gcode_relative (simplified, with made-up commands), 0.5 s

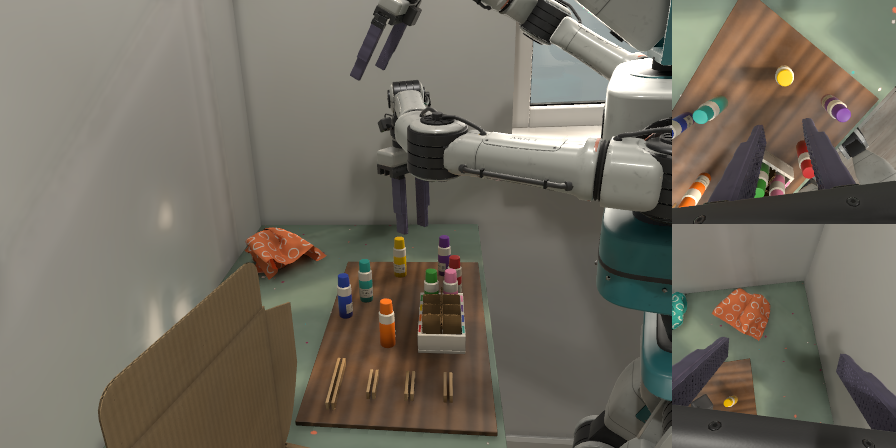R 641 -210 441, 50 0 -87, 0 -100 0, 128. L 495 -52 151, -2 0 -100, -47 -88 1, 44. Base. Camera 95 1050 631, 43 -82 -37, -90 -44 -7

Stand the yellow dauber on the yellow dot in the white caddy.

T2 G91 G1 X35.1 Y-28.2 Z-21.2
